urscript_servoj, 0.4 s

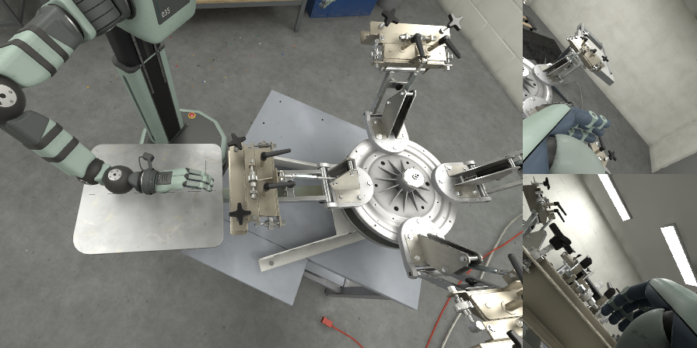R joints 124 77 -3 100 -60 -15 -92, 489 -364 67, 69 40 -60, 52 31 80, 40, tips 13 13 104, 18 66 106, 3 66 105, -10 67 102. L joints 143 50 42 106 -17 -24 44, 498 58 402, -25 -97 6, -92 25 30, 81, tips 13 10 103, 18 -89 104, 3 -89 105, -11 -90 102. Torso joints 780. Camera 686 -550 723, -12 41 -90, 85 51 12
servoj([2.1621, 1.3427, -0.0583, 1.7405, -1.0467, -0.2597, -1.5998]) # right
rq_move(128) # right
set_thumb([0.013, 0.013, 0.104]) # right
set_index([0.018, 0.066, 0.106]) # right
set_middle([0.003, 0.066, 0.105]) # right
set_ring([-0.010, 0.067, 0.102]) # right
servoj([2.4983, 0.8760, 0.7283, 1.8540, -0.2981, -0.4220, 0.7736]) # left
rq_move(0) # left
set_thumb([0.013, 0.010, 0.103]) # left
set_index([0.018, -0.089, 0.104]) # left
set_middle([0.003, -0.089, 0.105]) # left
set_ring([-0.011, -0.090, 0.102]) # left
set_torso([0.780])

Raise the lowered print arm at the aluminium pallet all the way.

servoj([2.0099, 1.2696, 0.1038, 1.7235, -1.0429, -0.1878, -1.5852]) # right
rq_move(160) # right
set_thumb([0.013, 0.018, 0.104]) # right
set_index([0.018, 0.060, 0.106]) # right
set_middle([0.003, 0.061, 0.105]) # right
set_ring([-0.010, 0.061, 0.102]) # right
servoj([2.4962, 0.8751, 0.7285, 1.8516, -0.2991, -0.4231, 0.7738]) # left
